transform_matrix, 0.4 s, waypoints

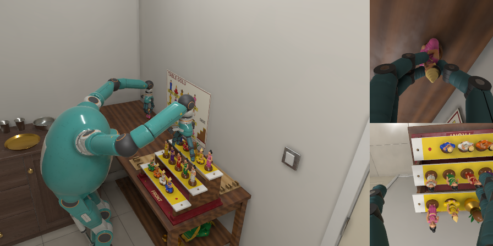R 441 -442 1204, 1 1 -100, -24 97 0, 126, tips 0 -75 145, 12 75 146, -12 74 146. L 494 617 907, 0 0 -100, 84 55 1, 9, tips 0 14 145, 12 -12 147, -12 -13 146. Base. Camera 70 -1493 1907, 29 84 -45, 95 -30 5
right matrix: -0.971 -0.237 0.009 0.441 -0.237 0.971 0.005 -0.442 -0.010 0.003 -1.000 1.204; gripper: 0.126; thumb: 0.000 -0.075 0.145; index: 0.012 0.075 0.146; middle: -0.012 0.074 0.146
left matrix: -0.546 0.838 0.004 0.494 0.838 0.546 0.005 0.617 0.002 0.006 -1.000 0.907; gripper: 0.009; thumb: 0.000 0.014 0.145; index: 0.012 -0.012 0.147; middle: -0.012 -0.013 0.146
base: 0.000 0.000 0.000

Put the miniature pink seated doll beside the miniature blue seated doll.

right matrix: -0.971 -0.237 0.009 0.441 -0.237 0.971 0.006 -0.443 -0.010 0.003 -1.000 1.205; thumb: 0.000 -0.076 0.145; index: 0.012 0.074 0.146; middle: -0.012 0.074 0.147
left matrix: -0.547 0.837 0.005 0.490 0.837 0.547 0.005 0.597 0.002 0.007 -1.000 0.953; gripper: 0.000; thumb: 0.000 0.003 0.141; index: 0.012 -0.004 0.144; middle: -0.012 -0.007 0.144
